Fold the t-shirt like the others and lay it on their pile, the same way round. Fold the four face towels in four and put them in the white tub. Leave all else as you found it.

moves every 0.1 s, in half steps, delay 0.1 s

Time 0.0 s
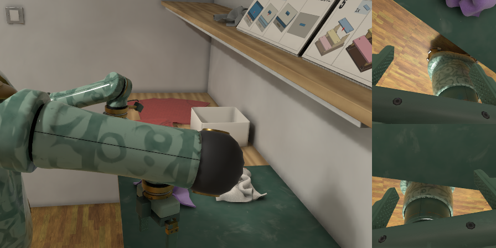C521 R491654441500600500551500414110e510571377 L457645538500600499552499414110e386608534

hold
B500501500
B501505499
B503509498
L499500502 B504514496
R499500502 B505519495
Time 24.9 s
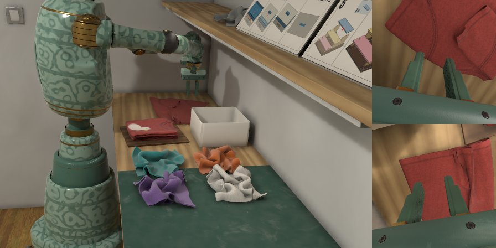C521 R523650721500600500401500483031e492578658 L524650800500600500402500482030e452607794

R498538499499500502500e514532496 L499538502e500538515
R498538499e516532496 L500536500e502538515
R498538499500500500500e516532494 L500536500e501538517
R501536498e516530494 L500536500e501536519
R498534499e516528494 L498534499e499534523
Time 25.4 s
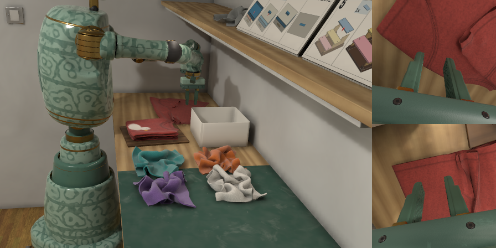C521 R523661721500600500401500483031e496586657 L524660800500600500402500482030e452617798

R498528499e519524493 L498528499e498530527
R498516499e516514494 L498516499e500516527
L498502499e499500516
R498496499
hold
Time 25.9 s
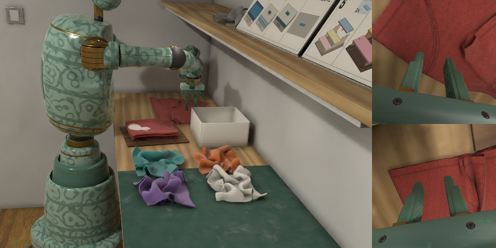C521 R523665721500600500401500483031e499589655 L524665800500600500402500482030e452621803

hold
hold
B501499500
B504497501
B509494503
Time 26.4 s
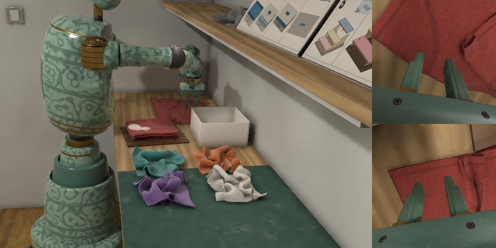C521 R523665721500600500401500483031e499589655 L524665800500600500402500482030e453621803

B513490505
B516487506
B518485506
B519485506
B519486507
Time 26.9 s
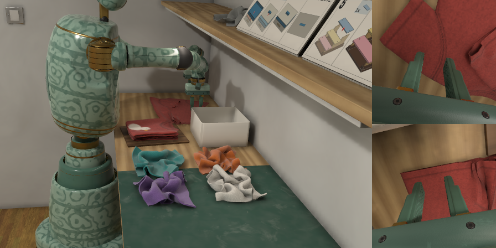C521 R531665718500600500402500481031e510589652 L531665797500600500402500481030e460621799

L500500500 B517487506
B513490504
B509493503
hold
hold
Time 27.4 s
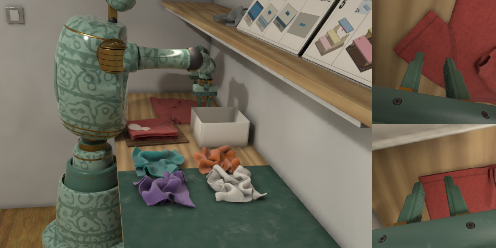C521 R538665716500600500402500479031e517589650 L537665795500600500402500479030e465621796

hold
hold
hold
R499504502 L503504503
R500512506 L506512508
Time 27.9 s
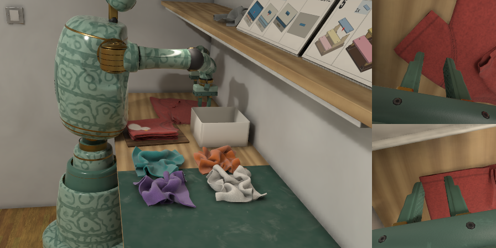C521 R538665717500600500402500479031e517590650 L537665796500600500402500479030e465621796

R503520511500502500500 L509518511500502500500
R504524514500502500497 L512524514
R504528514 L516528517500502500500
R504530516501502498500 L516530517
R506530516 L518530518502502499500
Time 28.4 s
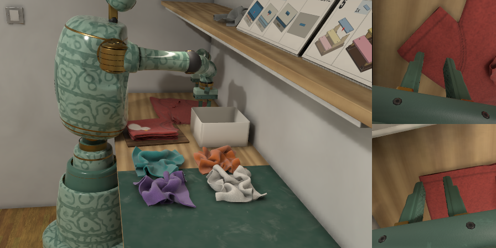C521 R539672720499600500402499481028e514595656 L540672799499600499402499480030e469621792

R504530516501502498500 L517528520502504499500
R504528514 L516528517
R504526514 L514526515
R503522511500502500500 L511520512501502498500
R502514509 L508514509
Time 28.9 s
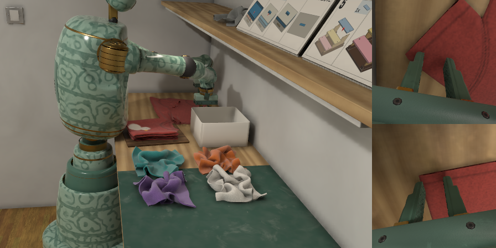C521 R540680724500600500402500482028e508601663 L544680804499600500402499482030e474620787

R501506504 L505506506
hold
hold
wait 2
R500502500 L498500499
R498504499 L498504499
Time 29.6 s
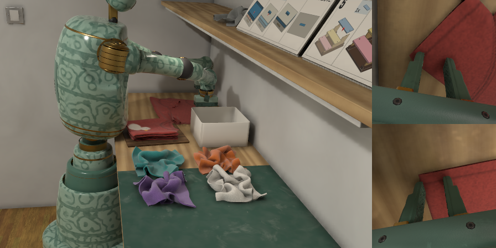C521 R540681725500600500401500483028e507602665 L545681805500600500401500483030e475620787

R498506499 L500506500
L500504500
R498504499 L498504499
R498506499 L498504499
R500506500
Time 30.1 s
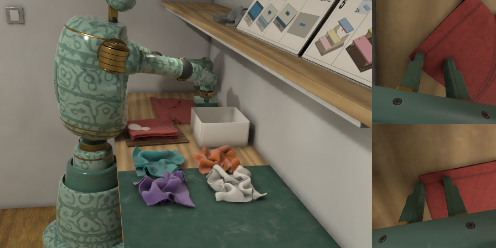C521 R540682725500600500401500483027e507603665 L545682805500600500402500483030e475620786

R500508500 L500504500
R500506500 L500506500
R498506499500500500494 L498506499500500500496
R498504499
R496504499501500498490 L494506498499500502490
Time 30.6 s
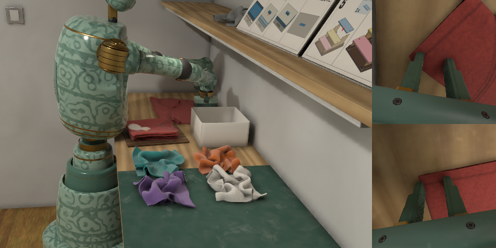C521 R540682725499600500402499483022e507603665 L545682805500600500402501483026e475620786

R496506499 L494506498
R496506499500500500497 L494506498500500500497
R494504498 L492504500
R494504498500500500496 L492506500499500502495
R494506498 L492506500
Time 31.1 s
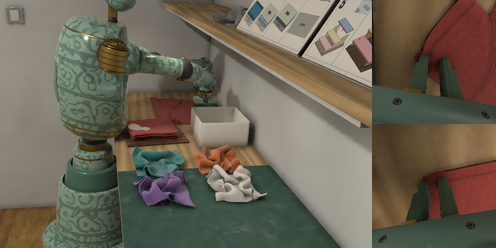C521 R539682724500600500402500483011e508603663 L544682805500600500402500483012e474621788

R494506498500500500497 L492506498500500500497
R492504498 L492506500
R494504498500500500497 L492506500499500502497
R494506498
R494506498 L492504500
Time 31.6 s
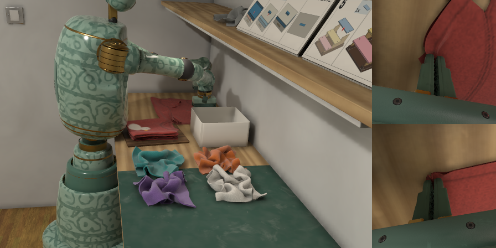C521 R538682724501600500402501483003e509602662 L543682804500600500402500483003e472622788

R492504500 L492506500
R492504500499500502500 L492506500
R494504498499500502490
hold
R498506499
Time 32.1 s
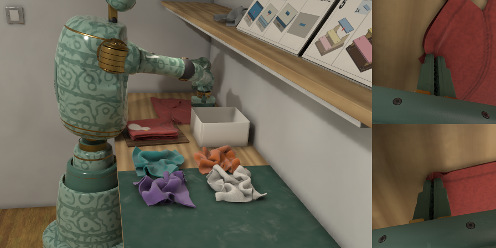C521 R537682724500600500402500483003e509602662 L542682804500600500401500483003e471622789

hold
hold
hold
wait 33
R498502499501500498500 L496494499501500498500
R496498499502500494500 L494480500501500496500
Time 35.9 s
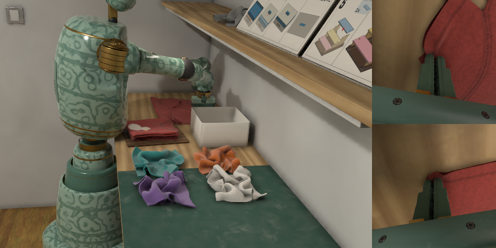C521 R537682724501600500402501483003e509602661 L541682804501600500401501483003e470623790

R496492499500500492500 L492468500502500494500
R494488498501500490500 L488464498502500494500
R492488500501500490500 L485464495500500494500
R492486498501500490500 L480462496500500492500
R490486497502500488500 L472462496500500492500
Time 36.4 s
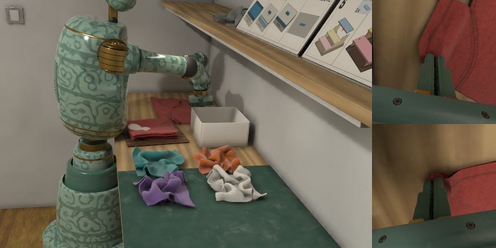C521 R536680724509600501402509483003e512598658 L538673804507600502402507483003e462623796

R488486498503500489500 L466460494500500492500
R486486498503500489500 L458462494500500492500
R485486495502500488500 L452466492500500492500
R480488496502500486500 L447470490500500492500
R478490496502500486500 L441474488500500492500
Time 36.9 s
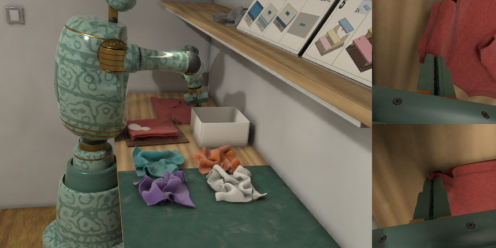C521 R532676723521598504404521483002e515593654 L527663802515599503403516483003e447622806

R478490496502500486500 L436480489500500492500
R478492496502500488500 L434486491500500492500
R478496496502500486500 L432494490501500490500
R478498497502500486500 L433500488501500490500
R476500497502500486500 L436506489500500492500e425460521
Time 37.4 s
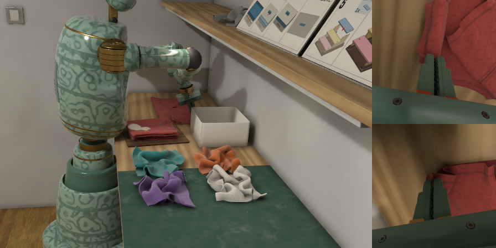C521 R527675722533594506407534484002e515590654 L509661799525597505405525483003e426614814

R478502496502500486500 L438514490500500492500
R480502496502500486500 L444520491500500492500
R482504497502500488500 L448524493501500490500
R486506498502500488500 L458528494501500490500
R489508497502500488500 L465530492500502492500
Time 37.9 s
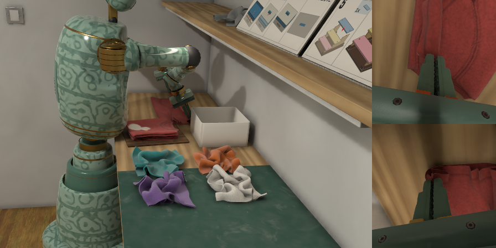C521 R522675722545589508412545485002e514589657 L495666797533594506407534483003e412595819

R489510497502500488500 L471532491500502492500
R492510500502500488500 L475534492500500494500
R494510498501500490500 L482532497500500494500
R494508500501500490500 L486532498500500494500
R496508499501500490500 L490530497502500494500
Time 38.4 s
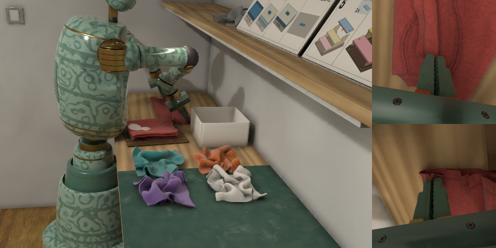C521 R520678721553584509417554485002e512590661 L489675795539592507410539484003e414586819

R498508499502500492500 L494528498502500494500
R498506499501500496500 L498516499
hold
hold
hold
R500498500499500504510 L500498500499500502503
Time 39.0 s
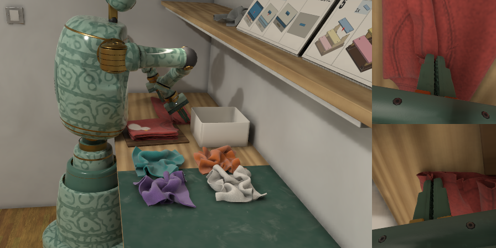C521 R520679721556582510419557486002e511591662 L489679795541591507411542484003e412590819

R501494498500500508507 L498496499498500506507
R499492498498500514500 L498494501500500508500
R498492499497500518507 L496492501499500510507
R498492499498500520500 L494494500498500514500
R494494498497500522506 L494494498498500514505
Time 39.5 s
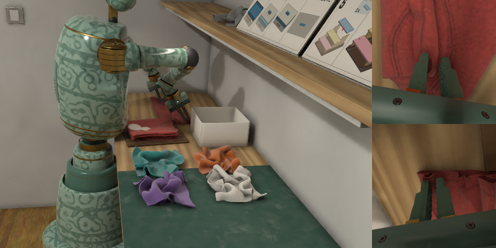C521 R519678721547588508413547485016e513590658 L488678795535594506408535484017e412592819

R494496498496500522500 L494496498498500514500
R492498498496500522500 L494496498497500516500
R489500497497500524500 L488498498497500518500
R484502497497500524500 L480500496497500518500
R480502498496500522500 L475500494497500516500
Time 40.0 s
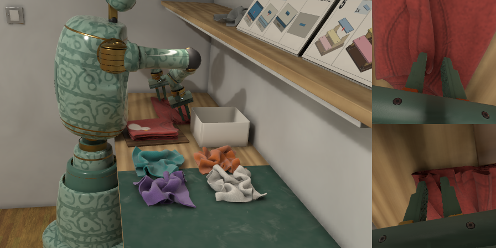C521 R517678720527596505405527484020e515592654 L486677795521598504404521483022e411599818

R478500496496500522500 L471498493497500516500
R476500495497500524500 L470498495499500518500
R476502495497500524503 L470500495499500518503
R478500496496500520500 L475500494497500516500
R480496496497500518500 L478494497498500514500
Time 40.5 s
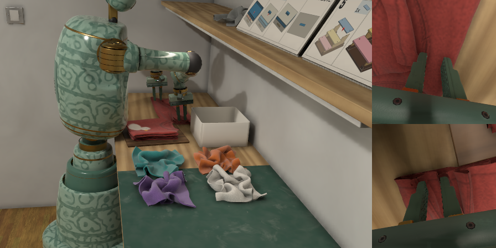C521 R511678720506600501402506483023e515594652 L479677793505600501402505483025e412599818

R486484498 L484484497
R490472497499500504504 L490472499
R492464498 L494464498
R496462499 L498462499
R498464499 L500464500
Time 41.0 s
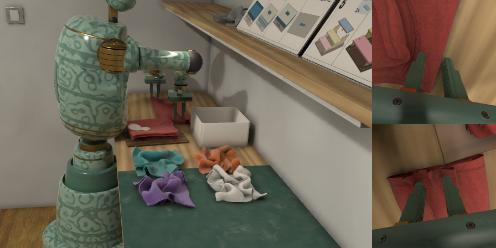C521 R508672719500600500402500483027e516590651 L476671793501600501401501483025e413590819

R498466499 L504466501499500502503
R496468499 L508468502
R498468499 L510470503
R498468499 L513470504
R498468499500500500503 L517470505
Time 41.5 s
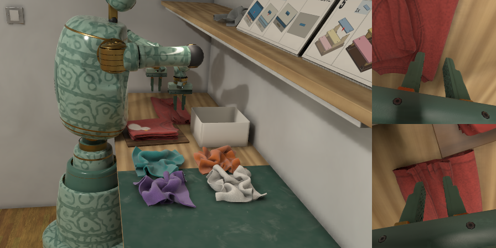C521 R508663719500600500402500483027e517584650 L478662794500600501401500483028e413587819

R498468499 L519472506
R498470499 L523472507
R498472499 L525474506
R498474499 L524478505
R501478498 L520482504
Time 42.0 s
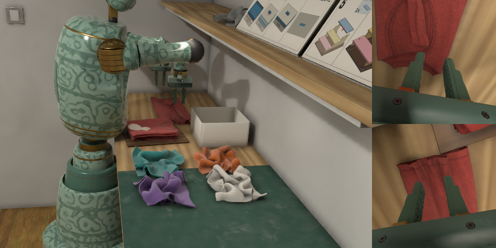C521 R508655719500600500402500483030e517579650 L484655795500600500401500483028e416598819

R501484498 L515486505
L510492503501500498500
hold
hold
hold
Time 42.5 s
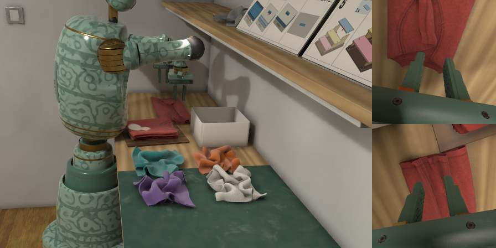C521 R508653719500600500402500483030e517578649 L487653796501600500401501483028e417601818

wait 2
R498498501e504532493
Re507564490
Re504578487
Re498578491
R500500500501500498500e493574494
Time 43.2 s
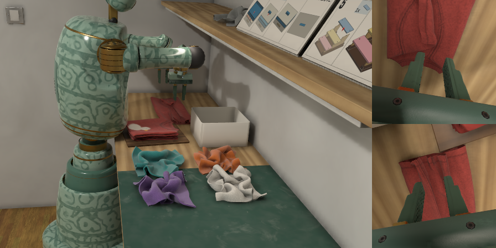C521 R508653719499600500402499483030e517593647 L487653796501600500401501483028e417601818

Re490570499
R500500500e485566502
Re481564507
Re483550507
R500500500
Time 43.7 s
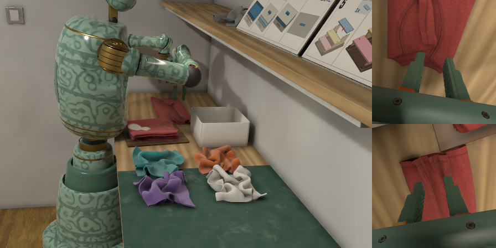C521 R508653719499600500402499483030e514610647 L487653796501600500401501483028e417601818

hold
hold
hold
Le501516496
Le501542490
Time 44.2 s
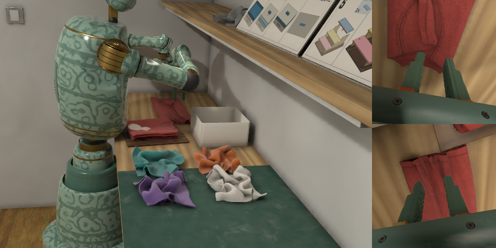C521 R508653719500600500402500482030e514610647 L487653796501600501401501483028e417602818

Le503564482
Le507572477
Le510572474
Le513568471
Le515558471
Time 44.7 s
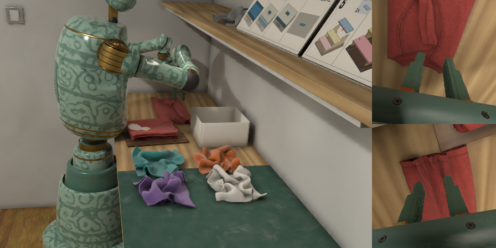C521 R508653719500600500402500482030e514610647 L487653796501600500401501483028e419620812

Le514550473
Le513540477
hold
Le506508495
hold
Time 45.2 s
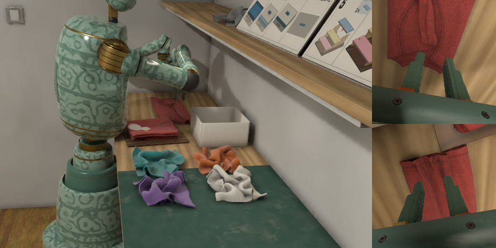C521 R508653719500600500402500483030e514610647 L487653796501600500401501483028e421628807

hold
hold
R502490492500496500500 L505494485498494499500
R507480483500492500497 L512490468496490499500e514480510
R516472476500488500500e516466474 L521484452496488499500e524468518
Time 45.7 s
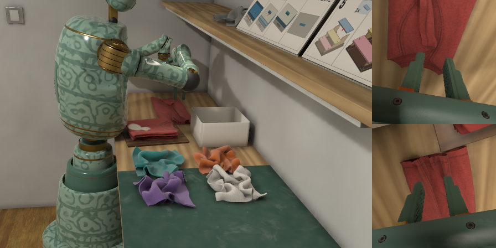C521 R509651717500600500402500480028e515609646 L488652793501600499402501479028e423626808

R519466470500484500500e522454469 L525480437495484496497e534464519
R524468463500482500500e522454463 L530480428493482496500e542464515
R525474459500480500500e518458460 L534482422491480495500e550470509
R527484460500482500500 L534484421491480495500e554482500
R529492461499482502500 L536488417491482495500
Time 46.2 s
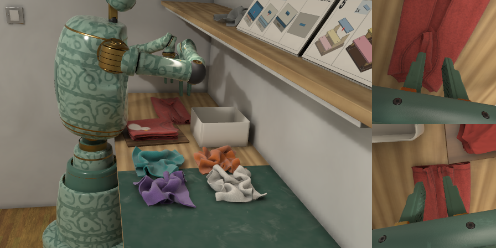C521 R515644708501600500407501464027e520598636 L496647775504600495407502464025e435618811

R531496459499482502500 L537490417493484496500
R533496460500482500500 L537490419493484496500
R533496460500484500500 L535490419493482496500
R533496460498484499500 L535490419493482496500e565512463
R535498460498482499500 L537490419493482496500e565514457
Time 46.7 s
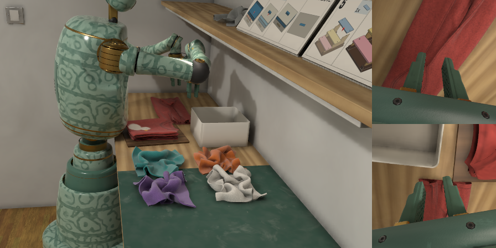C521 R524643698500600500414500450027e521595625 L506645753508599491414502449025e453619804

R536498458500482500500 L537492419493484496500e561512456
R537498459500484500500 L537492419493484496500e560508453
R537498459500484500500 L535492419493482496500e557506450
R539498460500484500500 L537492419493482496500e556506446
R540498458500484500500 L537494419493484496500e552506445
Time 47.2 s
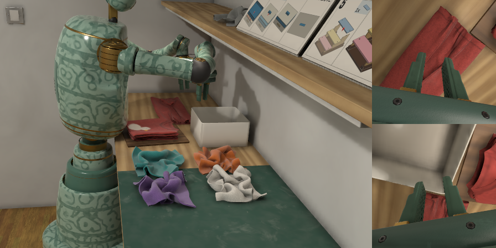C521 R535643687500600500423500436027e521592615 L516643732513598487423501436025e470621791

R542498458500482500500 L537494419493484496500e549506442
R542498458500482500500 L536496421493482494500e544506438
R541498462498484499500 L535496427493484494500e537506438
R538498463498486499500 L533496433495486496500e532506441
R531498472501490498500 L527498445495488496500
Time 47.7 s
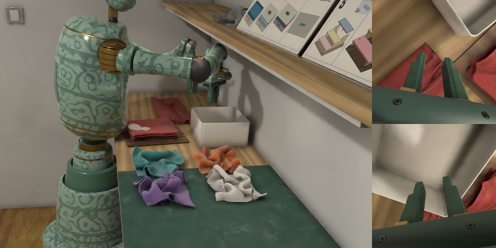C521 R546643676499600500433499425027e520590608 L526643712518597484434500425025e481622775

R523498478501492498500 L518498460497492497500
R512498489 L508498480
L502498492498498499500
R498500499500500500500
hold
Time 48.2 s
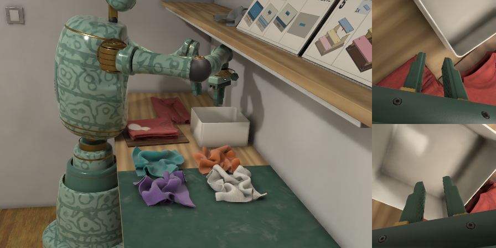C521 R549643673500600500436500423027e520589607 L529642706520597483437499422025e484622771

hold
R499498502
B500500503
B500501510
B501503520
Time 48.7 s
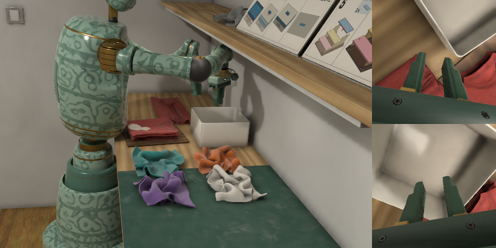C521 R549643675500600500437500422027e521589608 L528642708520597484438499421025e483622772

B501504531
B501506542
B501507550
B501508559
B501509567
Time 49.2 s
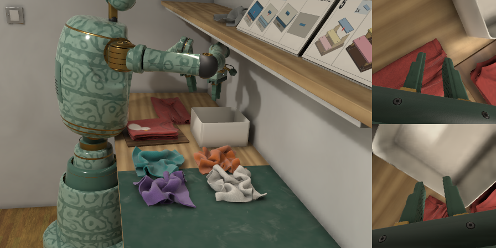C521 R548643701500600500451500413027e531589630 L522642730522597487452499412025e466622785

B501510573
L498500501 B501510576
B501510580
B501511581
B501511582
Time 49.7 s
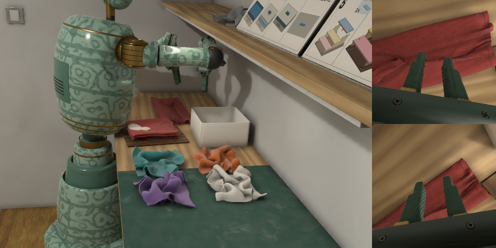C521 R535643744500600500477500403027e538589671 L502643764525597494478499402025e433622802

B501511579
B501510576
B501509570
B501509565
B501508557
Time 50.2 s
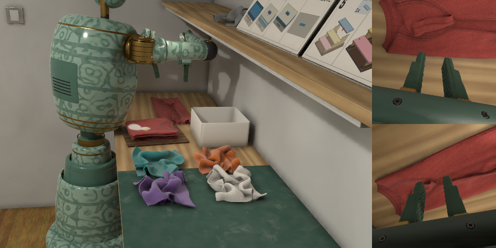C521 R512643780500600500504500400027e535589711 L474643791526597501506499400025e398622808

B501506548
B501505538
B501504529
B500502518
hold
